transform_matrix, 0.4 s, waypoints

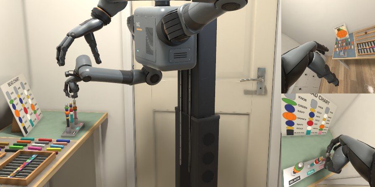R 353 -455 175, 3 -5 -100, 25 -97 6, 4, tips 17 31 107, 25 58 109, 6 45 64, -14 42 57. L 464 273 471, 6 -1 -100, -100 0 -6, 96, tips 17 13 122, 29 -106 123, 6 -107 125, -18 -107 121. Base. Camera 723 1416 639, -36 -90 -23, -93 38 -2
right matrix: 0.967 0.251 0.032 0.353 0.253 -0.966 -0.054 -0.455 0.018 0.061 -0.998 0.175; gripper: 0.004; thumb: 0.017 0.031 0.107; index: 0.025 0.058 0.109; middle: 0.006 0.045 0.064; ring: -0.014 0.042 0.057
left matrix: -0.002 -0.998 0.060 0.464 -1.000 0.001 -0.013 0.273 0.013 -0.060 -0.998 0.471; gripper: 0.096; thumb: 0.017 0.013 0.122; index: 0.029 -0.106 0.123; middle: 0.006 -0.107 0.125; ring: -0.018 -0.107 0.121
base: 0.000 0.000 0.000

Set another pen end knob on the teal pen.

right matrix: 0.967 0.252 0.032 0.356 0.253 -0.966 -0.054 -0.449 0.018 0.060 -0.998 0.169; gripper: 0.000; thumb: 0.018 0.035 0.106; index: 0.025 0.054 0.107; middle: 0.006 0.044 0.064; ring: -0.013 0.042 0.057
left matrix: -0.002 -0.998 0.060 0.464 -1.000 0.002 -0.013 0.274 0.013 -0.060 -0.998 0.471
